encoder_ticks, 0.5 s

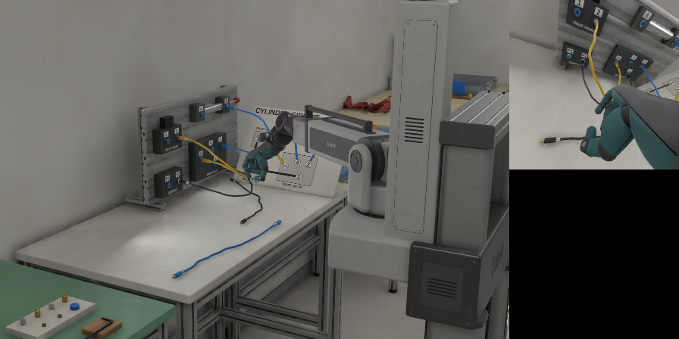R joints 40 87 78 23 -57 -17, 599 -343 123, 7 23 -97, 90 -43 -4, 11, tips 17 27 104, 17 69 105, 6 36 87, -9 32 78, -18 32 70. Torso joints 697. Base. Camera -474 1720 809, 44 -86 -27, -89 -46 0
2499,3037,78,2309,1402,1858,11,17,27,104,17,69,105,6,36,87,-9,32,78,-18,32,70,697,0,0,2048

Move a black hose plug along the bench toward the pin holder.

2515,2964,83,2444,1366,1580,11,17,27,104,17,69,105,6,36,87,-9,32,78,-18,32,71,697,0,0,2048
